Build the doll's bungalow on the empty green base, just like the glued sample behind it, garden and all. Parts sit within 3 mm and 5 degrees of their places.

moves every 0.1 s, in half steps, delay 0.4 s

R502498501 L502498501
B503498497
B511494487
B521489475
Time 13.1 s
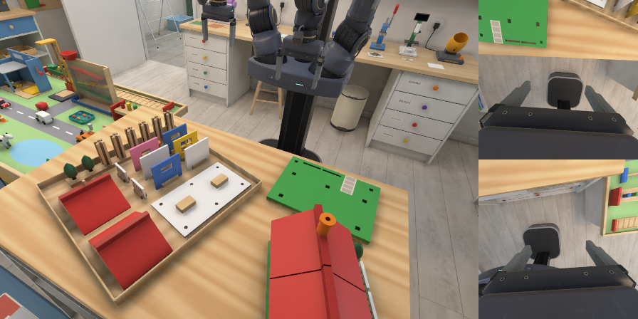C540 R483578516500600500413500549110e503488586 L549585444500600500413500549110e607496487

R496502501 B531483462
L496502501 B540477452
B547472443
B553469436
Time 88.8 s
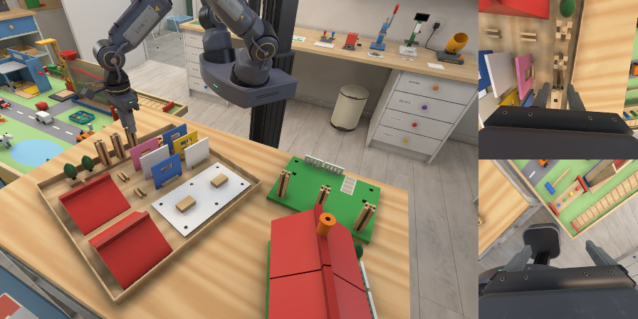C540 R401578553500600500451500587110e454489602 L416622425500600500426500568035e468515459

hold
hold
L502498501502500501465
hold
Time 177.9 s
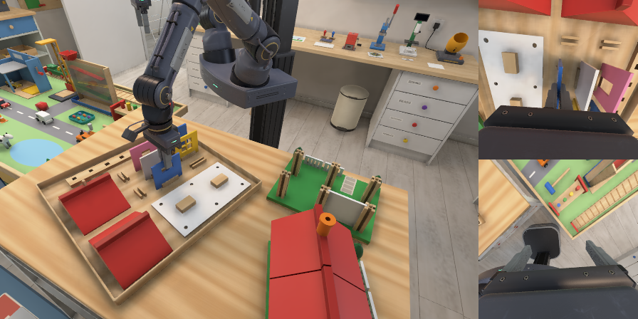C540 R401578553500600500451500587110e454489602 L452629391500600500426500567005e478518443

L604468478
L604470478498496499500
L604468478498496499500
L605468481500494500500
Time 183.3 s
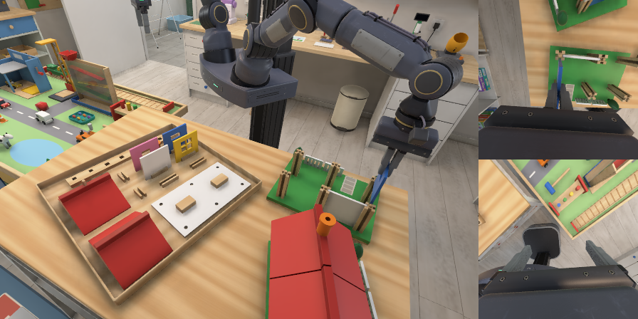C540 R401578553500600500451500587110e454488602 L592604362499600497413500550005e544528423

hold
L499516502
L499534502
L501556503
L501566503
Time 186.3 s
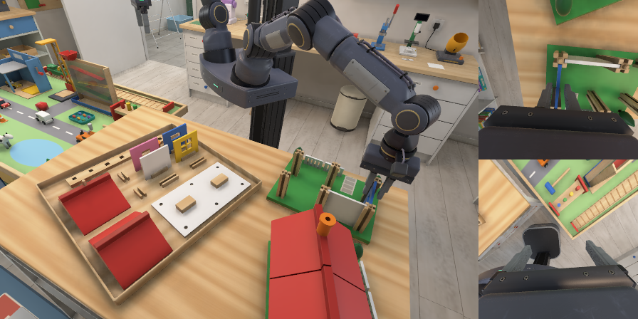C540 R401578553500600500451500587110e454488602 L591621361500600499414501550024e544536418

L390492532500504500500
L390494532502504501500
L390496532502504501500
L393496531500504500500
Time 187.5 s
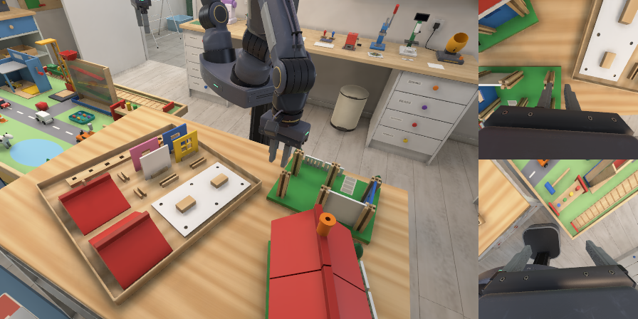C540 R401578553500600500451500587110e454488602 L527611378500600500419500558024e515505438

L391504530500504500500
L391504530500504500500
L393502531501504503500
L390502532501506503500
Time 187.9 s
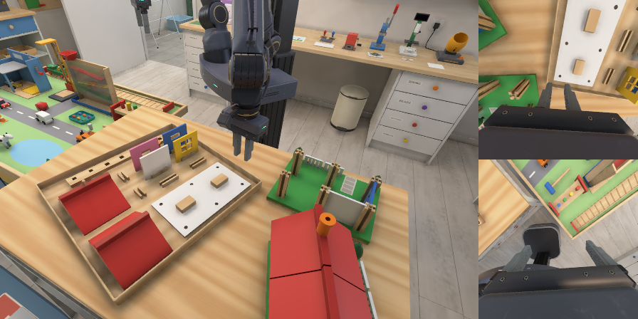C540 R401578553500600500451500587110e454489602 L504612384500600499421501561024e506503443

L390504532
L393504529500504500500
L393502529500506500500
L397502531e443522522
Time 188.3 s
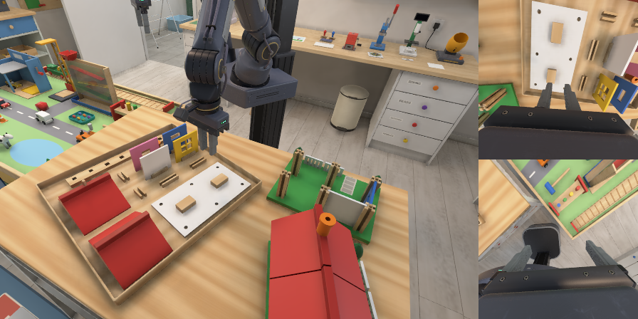C540 R401578553500600500451500587110e454489602 L480613390500600500423500563024e496503447

L407504528499504502500e446524519
L427512520
L445520516
L469526508500502500500
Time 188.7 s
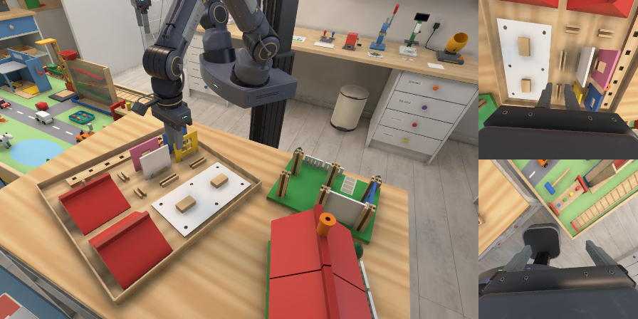C540 R401578553500600500451500587110e454489602 L457614397500600500425500566024e485506451

L490524505
L499514502
hold
hold
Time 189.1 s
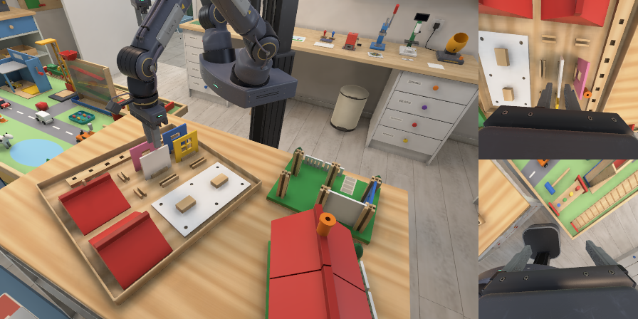C540 R401578553500600500451500587110e454489602 L442618401500600500426500567024e475511454

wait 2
L503498499
hold
L504500499
hold
L502498501
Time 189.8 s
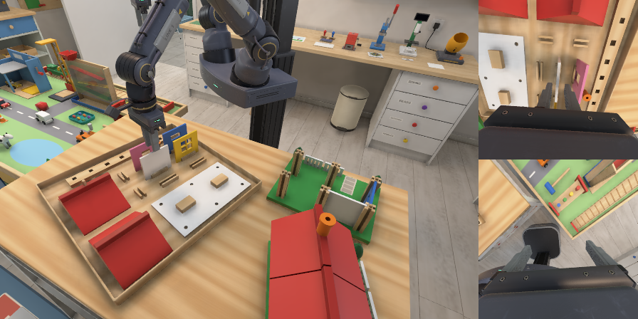C540 R401578553500600500451500587110e454489602 L441620401500600500427500568024e473513453

hold
hold
hold
hold
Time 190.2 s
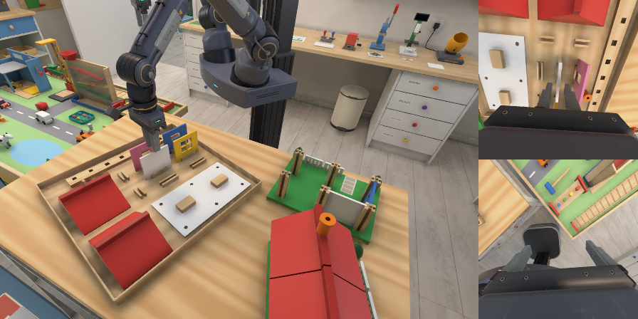C540 R401578553500600500451500587110e454489602 L442621400500600500427500568024e474513453

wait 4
L502512501
L502526501
L502534501
L501534503
L501528503
L502520501
L502508501
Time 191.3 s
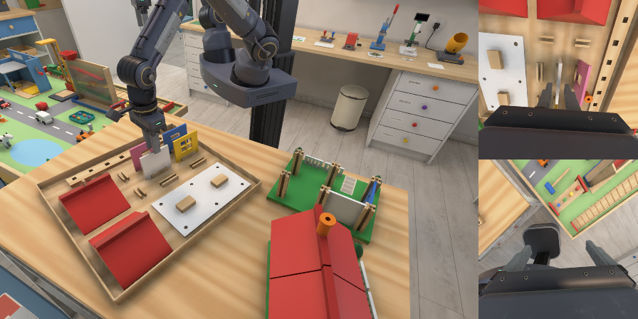C540 R401578553500600500451500587110e454489602 L441623400500600500426500568024e473515452

hold
hold
L502498501499498502476
hold
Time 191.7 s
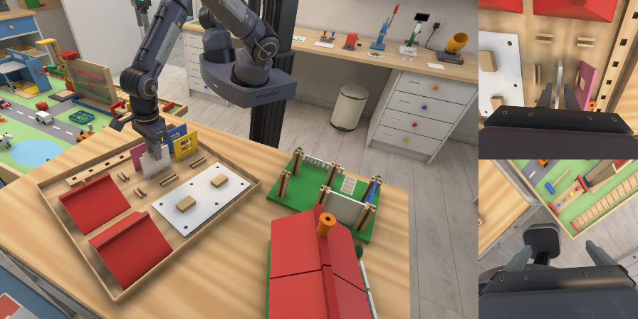C540 R401578553500600500451500587110e454489602 L442630401500600500427500568024e471518451

L502498501500500500500
hold
hold
hold
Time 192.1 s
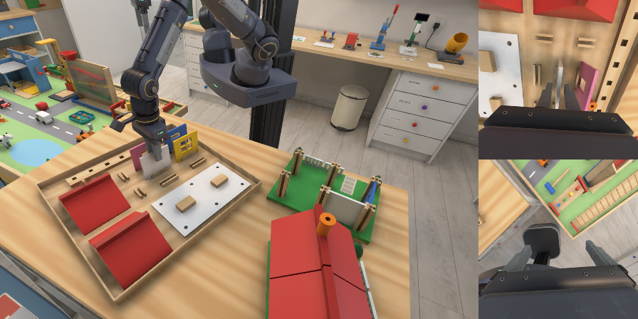C540 R401578553500600500451500587110e454489602 L442630400500600500426500567021e471518450

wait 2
L502480501
L504458499
L520438497500508500500
L544434491500516500500
L571442479500524500500
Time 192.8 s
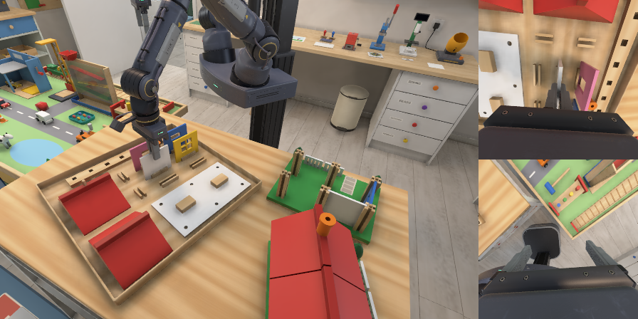C540 R401578553500600500451500587110e454489602 L442630400500600500426500567005e471518450

L595458473500532500500
L605468470499538502500
L605470470499538502500
L605468470500536500500e565476490
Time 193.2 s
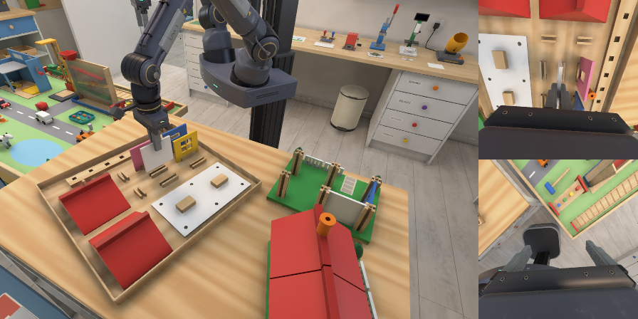C540 R401578553500600500451500587110e454489602 L446619399499600500430500572005e477511452

L607468471500538500500e562480493
L607468471500538500500
L604468472499538502500
L602468471499538502500
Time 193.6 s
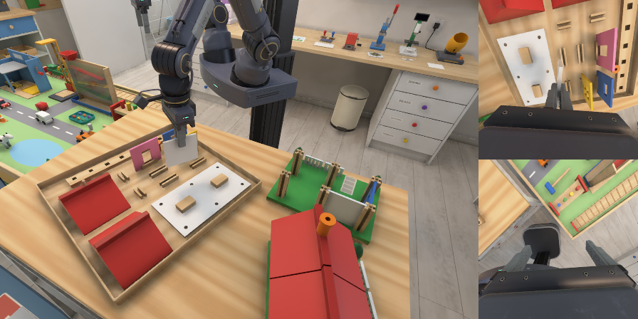C540 R401578553500600500451500587110e454489602 L467611393498600499451500587005e493503449

L605468470499538502500
L604468472500536500500
L604468472498536499500
L604472472497538501500
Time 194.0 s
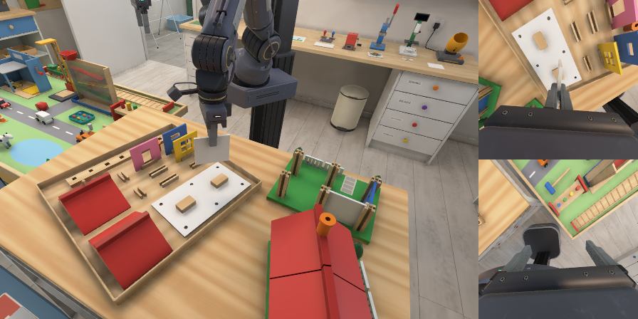C540 R401578553500600500451500587110e454489602 L489604387497600500477499597005e507499448

L607472471499540502500
L605474470500538500500
L605478470500538500500
L601482473499536502500
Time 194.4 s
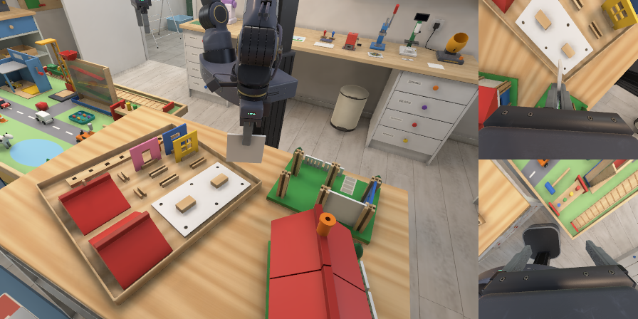C540 R401578553500600500451500587110e454489602 L511598380497600501504500600005e518498447

L594488477499534502500
L566510484500524500500
L542532490500516500500
L520536497
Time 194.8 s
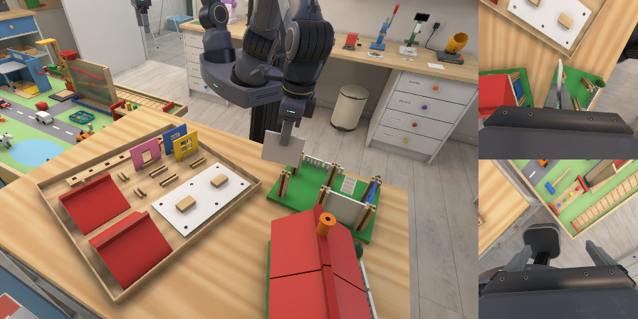C540 R401578553500600500451500587110e454489602 L534593374496600502532500595005e525501443

L506526500
L499514502498500499500
hold
hold
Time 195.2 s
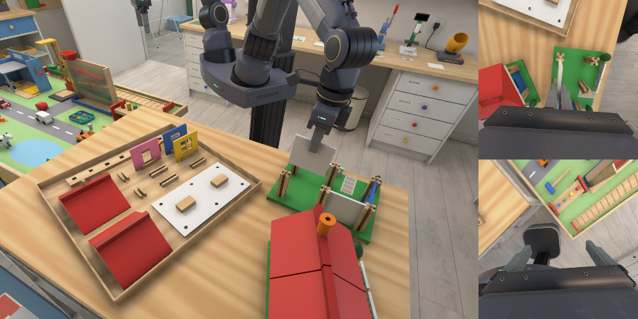C540 R401578553500600500451500587110e454489602 L549595369496600503549500587005e529506437

L501496503
hold
hold
L501496504
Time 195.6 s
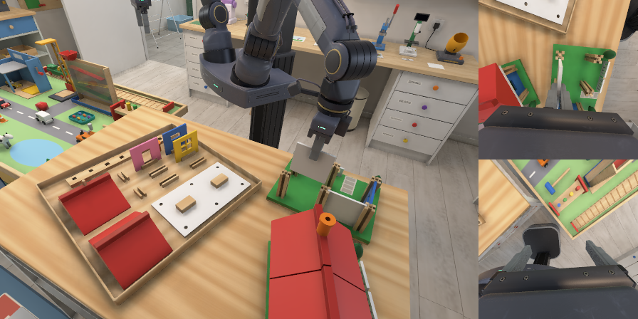C540 R401578553500600500451500587110e454489602 L550599369496600502550500586005e530508435

hold
hold
hold
hold
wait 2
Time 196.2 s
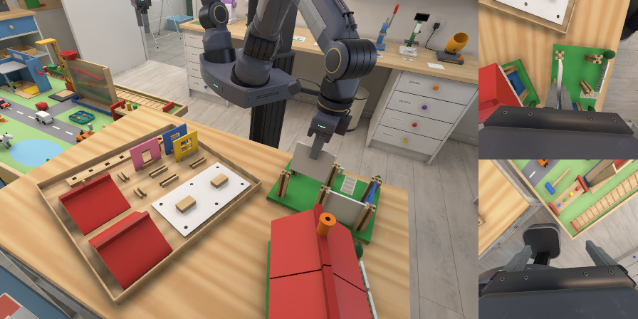C540 R401578553500600500451500587110e454489602 L550599369496600502550500586005e530507436

L499506502
L499514502
L499516502
L501512503
L501510503
L501508503
L501504503
L504502501
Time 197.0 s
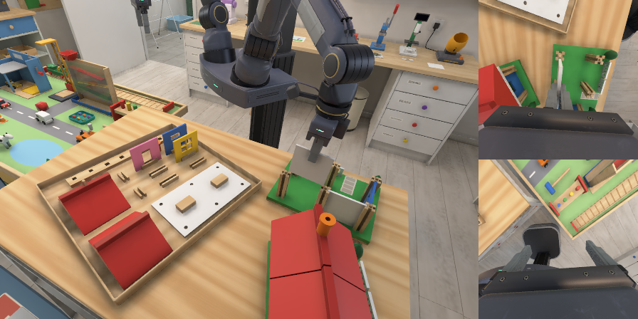C540 R401578553500600500451500587110e454489602 L549601369496600502550500586005e529508435

L504502501
L501504503499500497500
L499506504498500495500
L496506505496500494500
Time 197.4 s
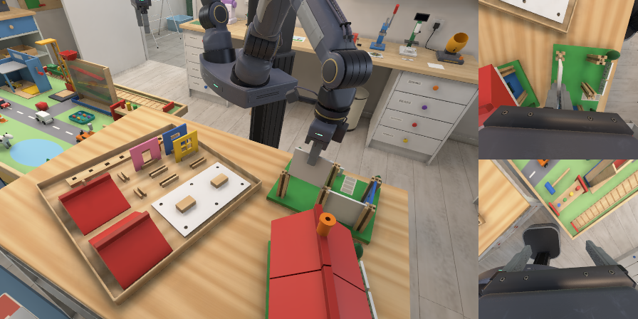C540 R401578553500600500451500587110e454489602 L549603369496600502550500586005e530509434

hold
hold
hold
L501516503
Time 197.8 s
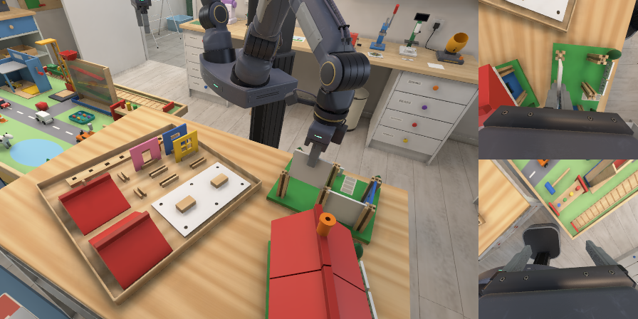C540 R401578553500600500451500587110e454489602 L549605369498600502550500586005e529509434

L501536503e491516484
L501556503
L499564502
L501562503
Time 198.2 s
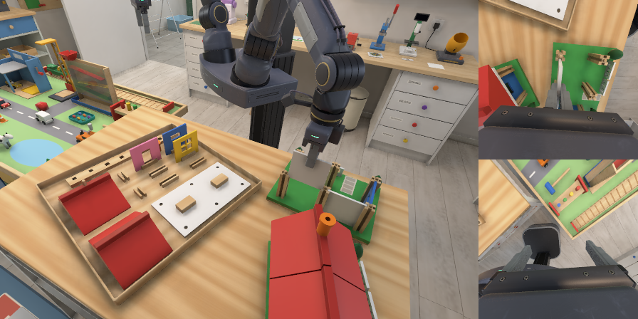C540 R401578553500600500451500587110e454489602 L549605369499600500550500586005e528508434

L501554503
L499540502
L501524503
L501510503
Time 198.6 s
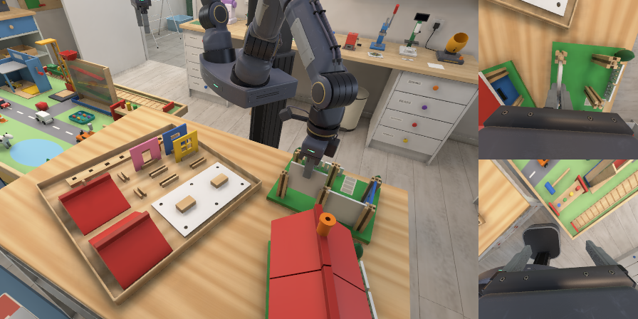C540 R401578553500600500451500587110e454489602 L549616369499600501550500586005e527513430

hold
hold
L501500503500500500519
hold
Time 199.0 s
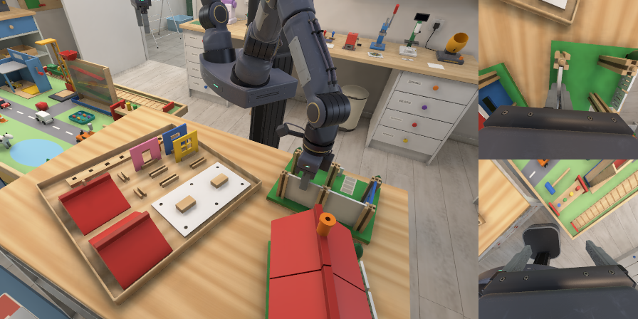C540 R401578553500600500451500587110e454489602 L549626369499600501550500587005e528518426

hold
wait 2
L499498502
hold
hold
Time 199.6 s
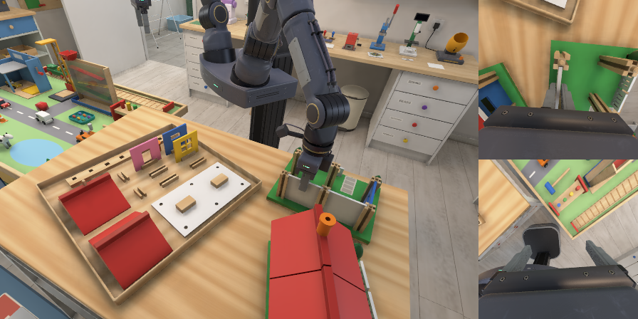C540 R401578553500600500451500587110e454489602 L549626369499600500550500587017e528518426

hold
L501478503
L499460504
L482444508500494500500
L459446519500486500500
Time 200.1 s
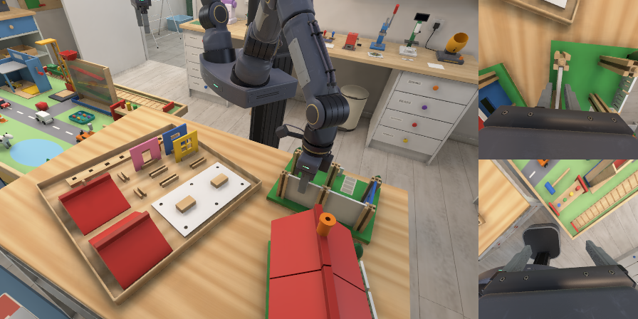C540 R401578553500600500451500587110e454489602 L549626369499600500550500587024e528518426

L430462528500478500500
L408480535500470500500
L400492536500466500500
L399498538500466500500
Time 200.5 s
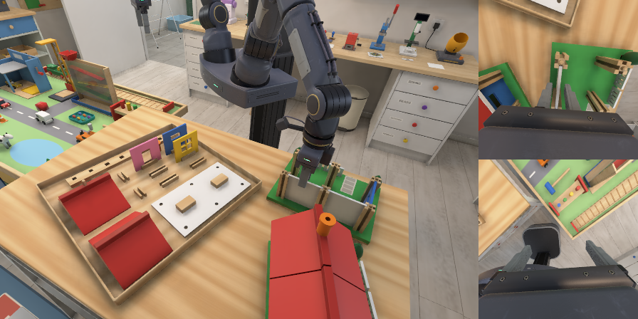C540 R401578553500600500451500587110e454489602 L547620370499600500549500587024e527514429

L398500539500466500500e450482526
L398498539500466500500
L396498539500466500500
L400500536500466500500
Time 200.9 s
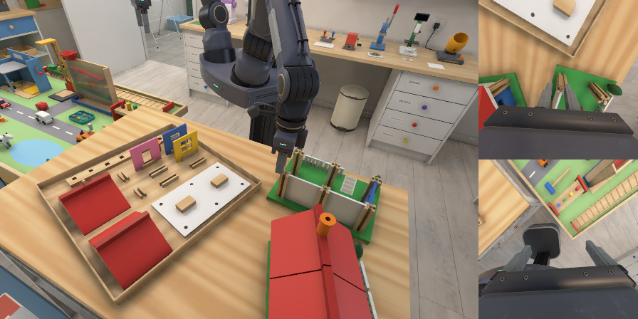C540 R401578553500600500451500587110e454489602 L530614376499600500530500595024e520506436

L397500537502466501500
L399500538502466501500
L401498538500466500500
L399498538500466500500
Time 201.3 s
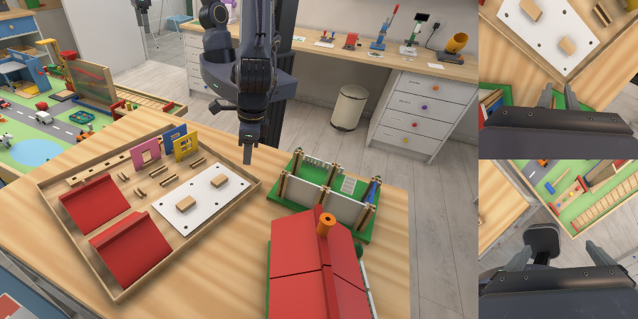C540 R401578553500600500451500587110e454489602 L508614384500600499506501600024e510503442

L399500538500466500500e436508530
L400500536500466500500e435510532
L400498536499466502500e439514533
L401498536499466502500
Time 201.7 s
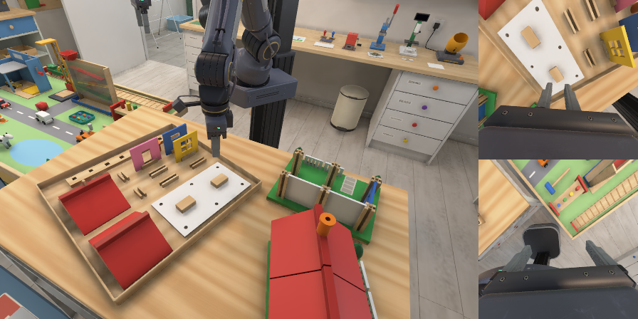C540 R401578553500600500451500587110e454489602 L486615391500600500481500598024e499502447

L401500536500466500500
L401500536500466500500
L408500535502468501500
L416500531499472502500
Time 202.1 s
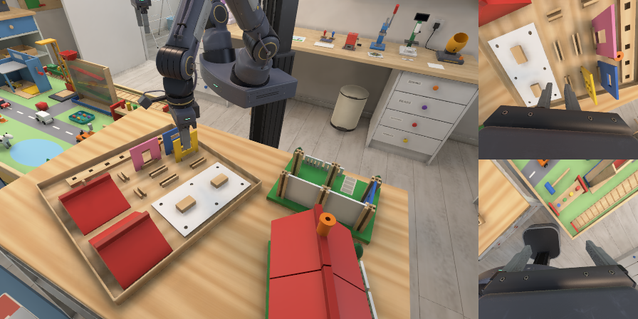C540 R401578553500600500451500587110e454489602 L463615399500600500457500590024e485504454

L434510523499478502500
L451520518500484500500
L475524510500492500500
L490522505
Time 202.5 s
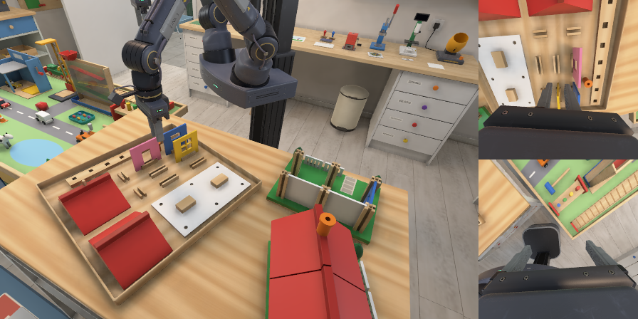C540 R401578553500600500451500587110e454489602 L442615407500600500436500577024e473509461

L502514501501498503500
hold
L503498499500500500500
hold
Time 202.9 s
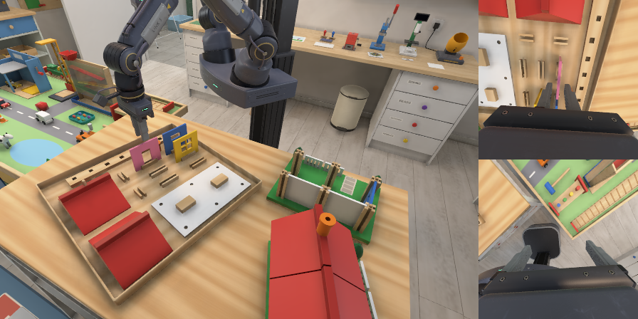C540 R401578553500600500451500587110e454489602 L431619410501600500427501568024e466514464

hold
hold
hold
hold
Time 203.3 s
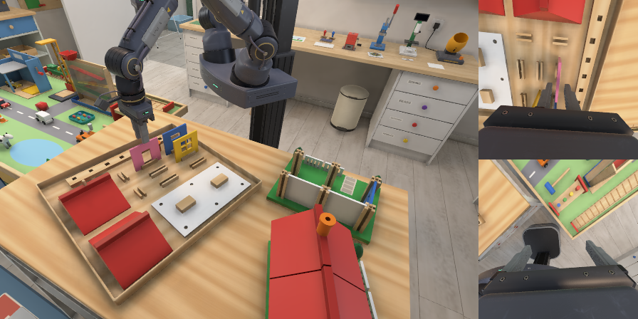C540 R401578553500600500451500587110e454489602 L431621410500600500426500568024e465515463

L503500499
hold
hold
hold
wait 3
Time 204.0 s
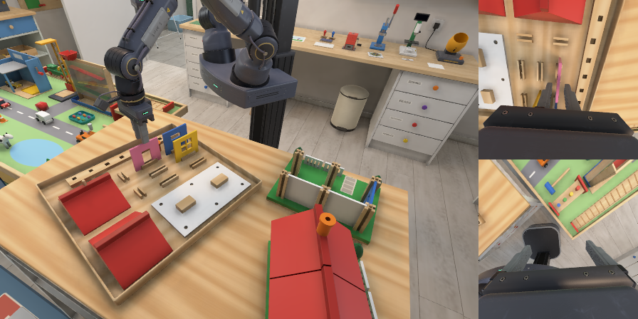C540 R401578553500600500451500587110e454489602 L431621410500600500426500568024e465515463

L504510501
L503524503
L501534503
L501534503
L502526501
L504518501e489512500
L502508501
hold
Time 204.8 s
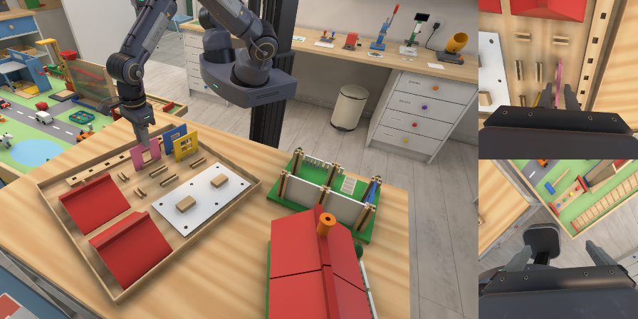C540 R401578553500600500451500587110e454489602 L431625410500600500426500568024e464517462

hold
hold
L502498501499500502476
hold
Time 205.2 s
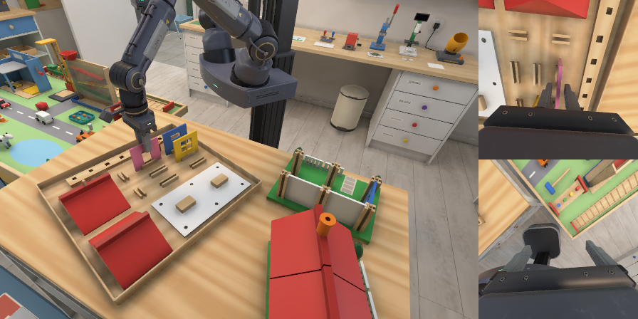C540 R401578553500600500451500587110e454489602 L431630410500600500426500568024e462520461

hold
hold
hold
hold
hold
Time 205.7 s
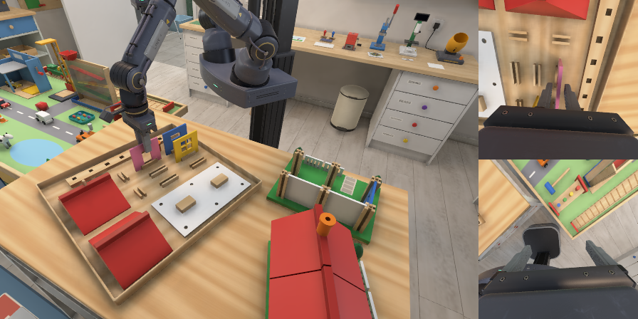C540 R401578553500600500451500587110e454489602 L431630410499600500426500568017e462520461

hold
L502480501
L504456499
L513430498500502500500
L529414496500506500500
L550410493500512500500
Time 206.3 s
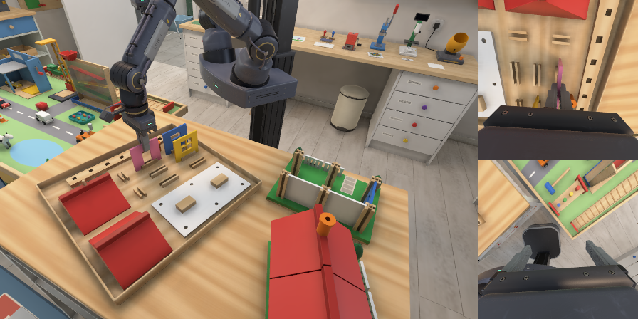C540 R401578553500600500451500587110e454489602 L431630410499600500426500568005e462520461

L569414487500516500500
L585434484500520500500
L599452479500524500500e568456495
L610472479500528500500
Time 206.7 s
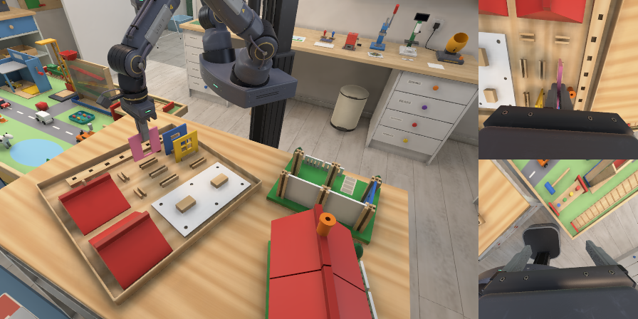C540 R401578553500600500451500587110e454489602 L434617410499600500428500569005e468512464

L615484478500528500500
L613490477500528500500
L613490477500528500500
L615490478500528500500
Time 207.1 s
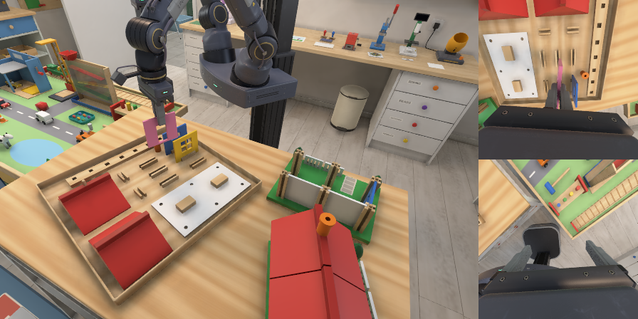C540 R401578553500600500451500587110e454488602 L451602406499600499439500579005e483500464

L612490479498526499500
L613488477498528499500
L614488480500528500500
L612490479500528500500
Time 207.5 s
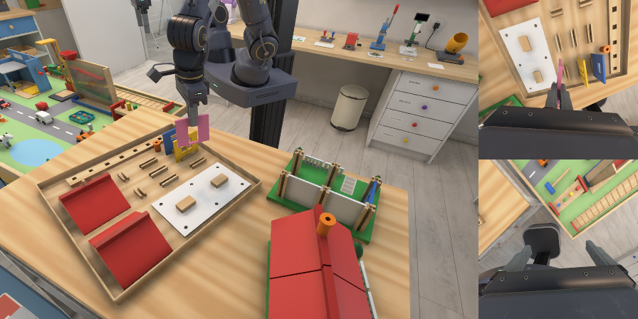C540 R401578553500600500451500587110e454488602 L475600401498600500457499590005e500494460

L610490479500528500500
L610488479499528502500
L615488478499528502500
L613490477500528500500
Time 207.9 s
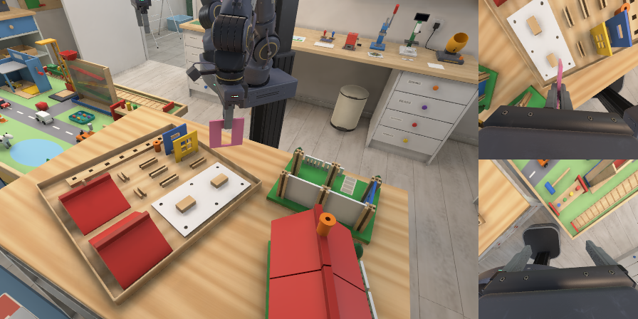C540 R401578553500600500451500587110e454488602 L499597397498600500476499597005e514492458

L615490478500528500500e507514475
L612490479498528499500
L612488479497528501500
L612490479500528500500
